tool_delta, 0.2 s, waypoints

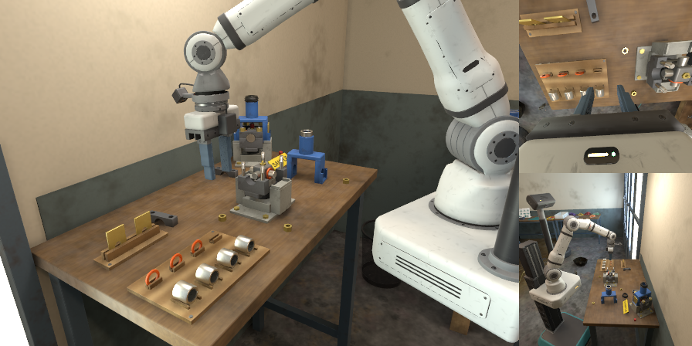R -87 249 677, 4 100 -2, 54 0 84, 43. Base. Camera 407, -1 36 93, 100 2 0

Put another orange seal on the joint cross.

R508448507500498499500 B500500500
